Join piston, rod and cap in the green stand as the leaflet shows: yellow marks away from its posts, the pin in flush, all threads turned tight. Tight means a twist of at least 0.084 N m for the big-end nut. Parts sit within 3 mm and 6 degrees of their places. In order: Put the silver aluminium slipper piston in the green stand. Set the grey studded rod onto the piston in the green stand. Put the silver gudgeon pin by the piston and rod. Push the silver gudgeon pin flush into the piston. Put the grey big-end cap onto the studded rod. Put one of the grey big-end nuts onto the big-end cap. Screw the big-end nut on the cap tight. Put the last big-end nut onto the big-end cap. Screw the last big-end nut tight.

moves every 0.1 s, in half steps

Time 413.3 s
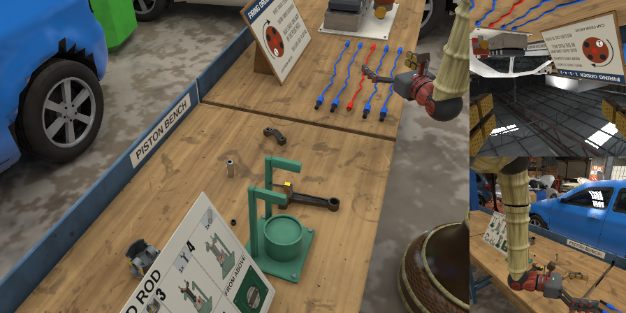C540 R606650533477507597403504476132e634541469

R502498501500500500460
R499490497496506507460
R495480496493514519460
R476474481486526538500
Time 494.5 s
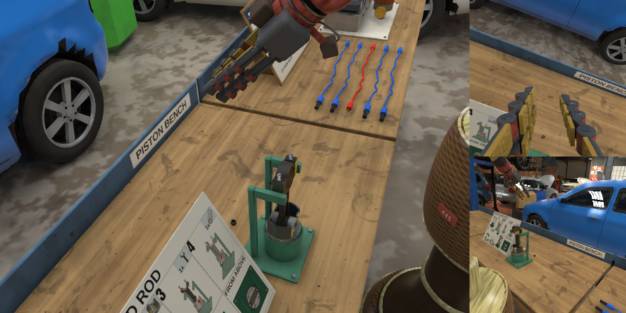C540 R489585406435572524509476597032e627495420

R436546540527462469500
R447574541524458465500
R454592540521456466500
R465608539517458466500
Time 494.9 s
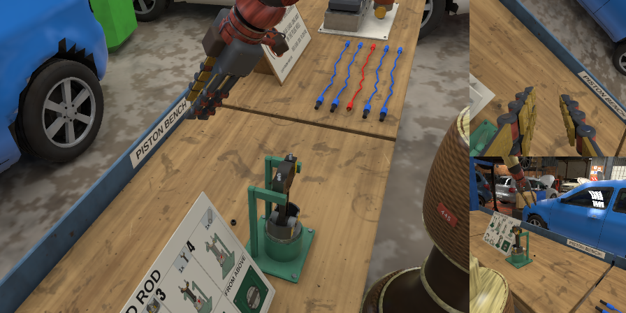C540 R476601413449583520472462588032e607501419

R478614536511460468500
R491616531508462470500
R500618527505464471500
R506618523502468474500
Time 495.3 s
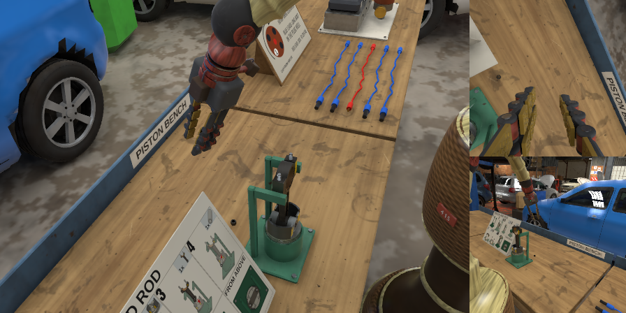C540 R473627420466593514440467573032e589512422

R512620521501470476500
R520618519498472477500
R526618515497476479500
R531618513496478480500
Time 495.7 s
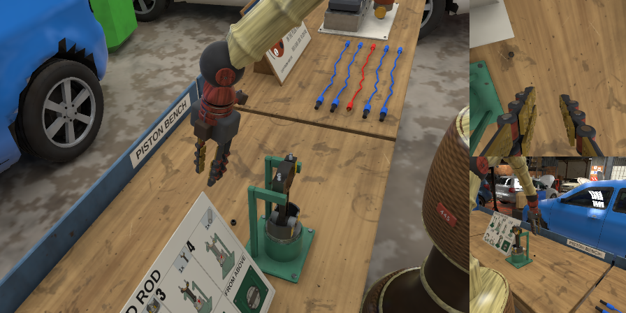C540 R476654424481598507421481559032e576525425

R535618511495478479500
R538614510494480481500
R540606509495484482500
R535580506495490487500
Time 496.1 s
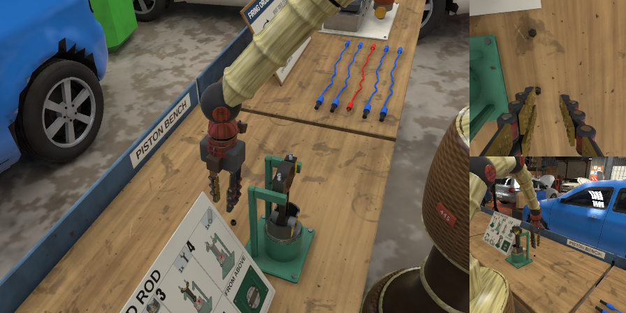C540 R484682427497600501411497546032e566539428

R526550502497494492500
R513520500499496497500
R505504498
hold
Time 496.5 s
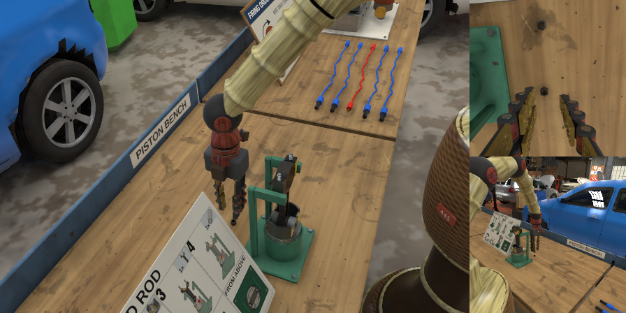C540 R486687427499600500410500544032e563543429

hold
R503496499
hold
R504496495
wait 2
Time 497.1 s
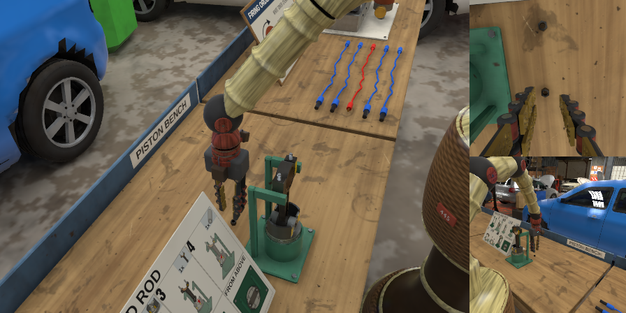C540 R487687426499600500410499544032e563543428

hold
R505520498500502500500
R511540496500504500500
R511544496
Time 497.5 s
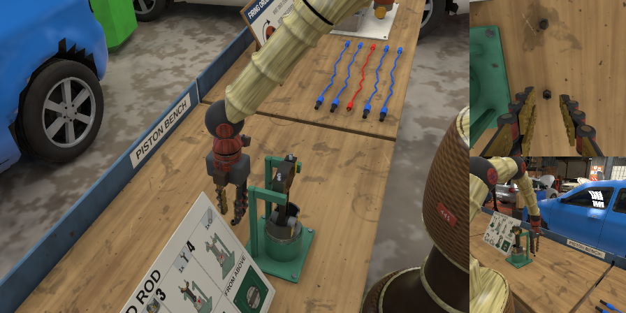C540 R488692426500600500411500545032e562546428

R503528499500502500476
R504520500
R504514500
R503506499
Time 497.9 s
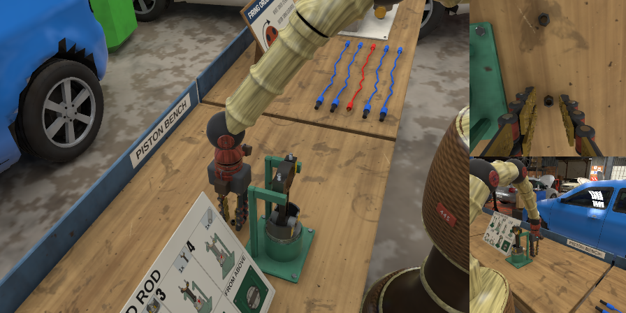C540 R488697426500600500411500546028e560550428

hold
hold
hold
hold
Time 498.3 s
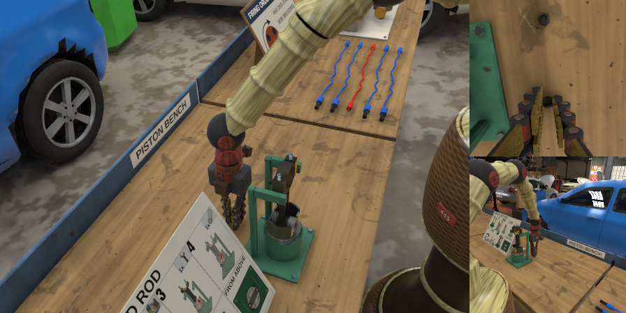C540 R488698426500600500411500546013e560551428

hold
R503490499
R500480500
R492458498499498502500
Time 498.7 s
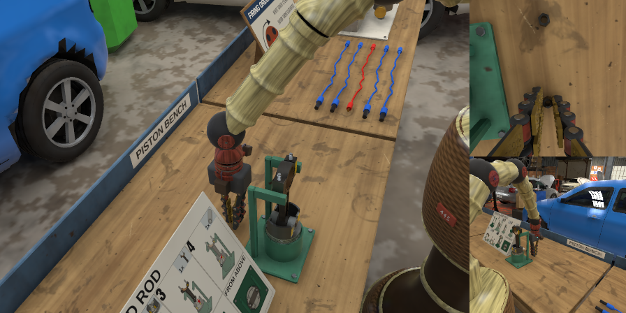C540 R488696426500600500411500546012e561549428

R481436497500494500500
R462414495500486500500
R448404492500480500500
R445394489501476498500
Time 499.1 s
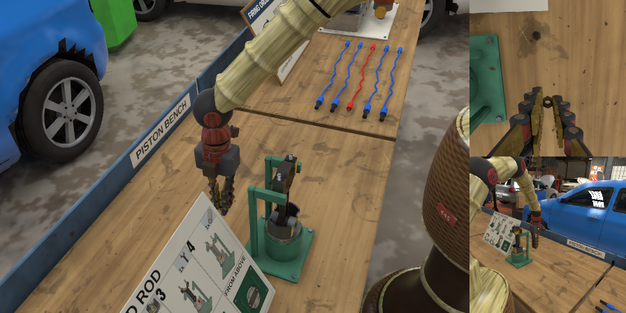C540 R480680425499600500407499538012e563543428

R455388487501472498500
R469384485500468500500
R481382484500466500500
R493380483500464500500
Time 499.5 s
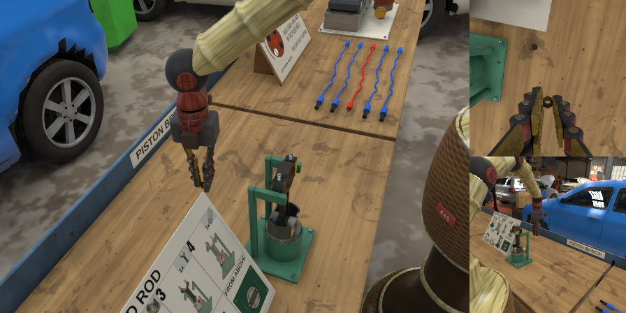C540 R472656422500600500401500515012e566536426

R507380481500462500500
R521382479500460500500
R534384477501456498500
R550394476501452498500
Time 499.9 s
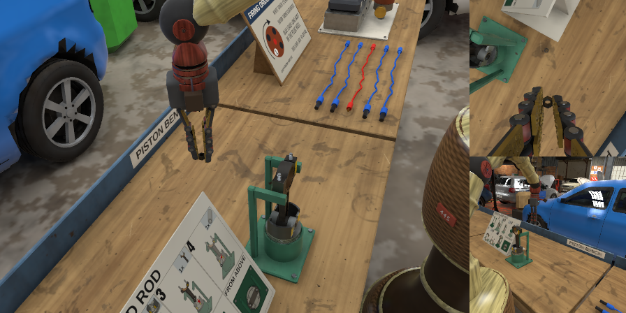C540 R475631418499600500401499485012e575523425

R564402478501450498500
R584420479501450498500
R601440481501448498500
R613474484499450497500
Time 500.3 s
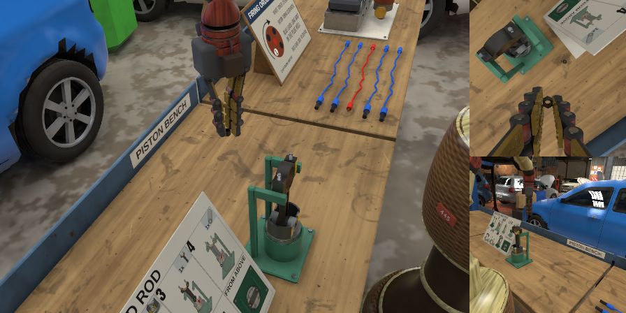C540 R492614413499600501414499449012e592508423

R614504489499456497500
R607536495501464498500
R595552498501472498500
R571550501499480497500
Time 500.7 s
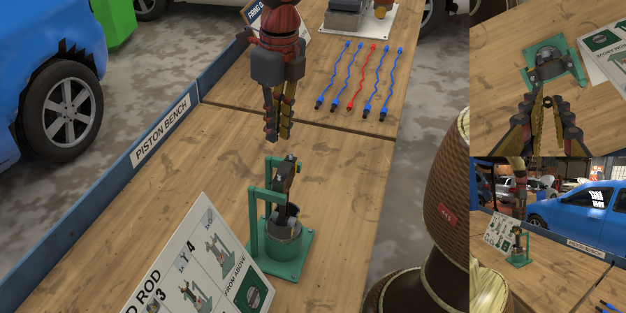C540 R515620412499600500432499427012e608500423

R543534503499488497500
R521516503
hold
hold
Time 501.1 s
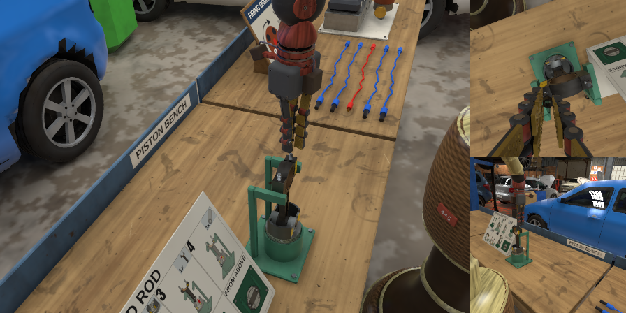C540 R520625412500600500436500423012e609499424

hold
hold
hold
R503496504
hold
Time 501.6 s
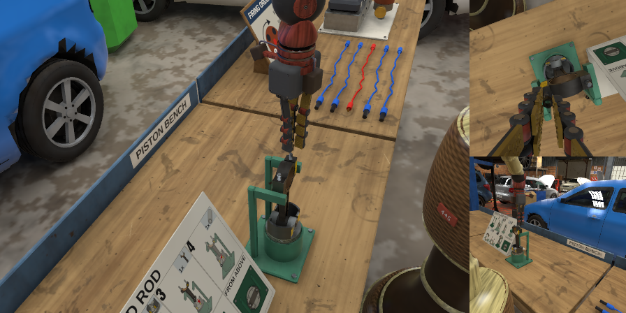C540 R520624412500600500436500423012e610499424

hold
R502498501
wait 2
R502500501
R504504502
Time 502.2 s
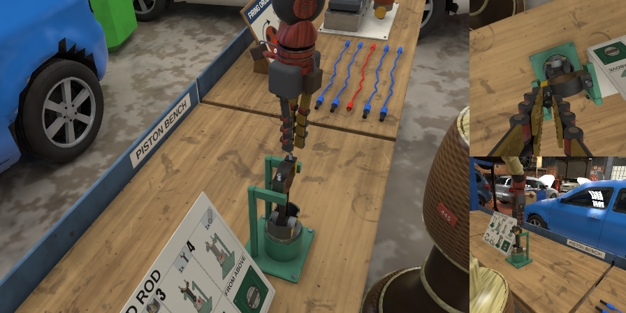C540 R520625412500600500436500423012e609499424

R504506500
R504504500501500498500
R504504500
R504506502
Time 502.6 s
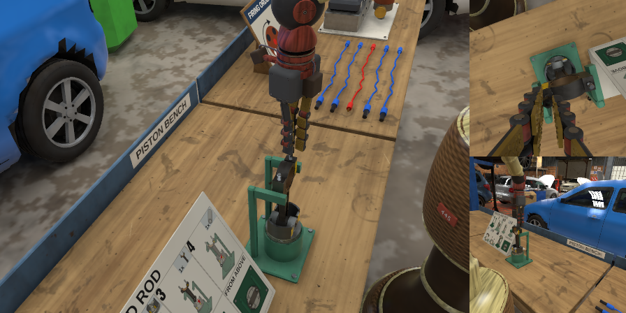C540 R521626412501600501436501423012e608500423

R504508502
R504506502
R502506501
R502508501
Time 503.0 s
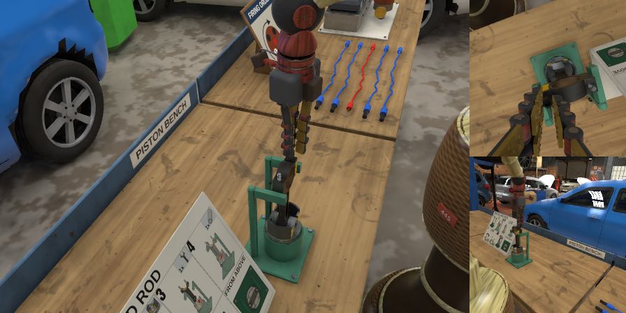C540 R521629412501600501436501423012e608500423

R502508501
R502508501
R502496501
hold
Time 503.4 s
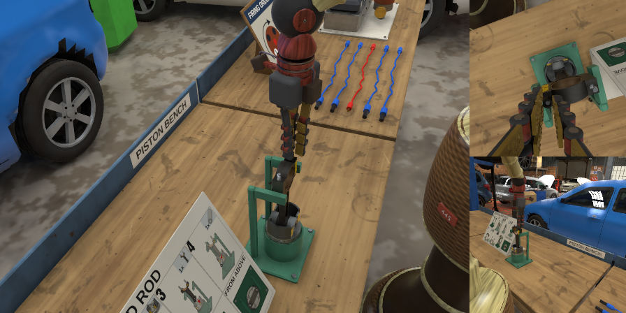C540 R521630412501600501436501423012e607501423

hold
R504496502
hold
hold
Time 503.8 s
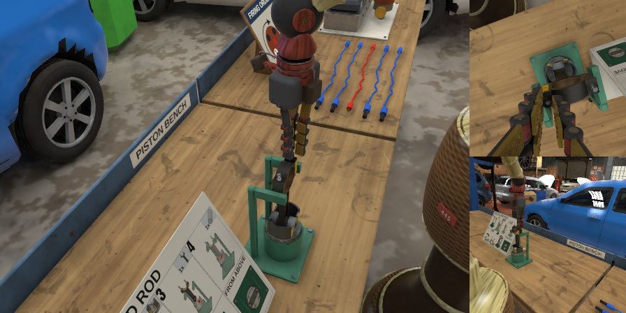C540 R521630412501600501436501423012e607501423

R508498502478500509500
R512500504460508518500
R508498506468546511500
R503498504484586492500
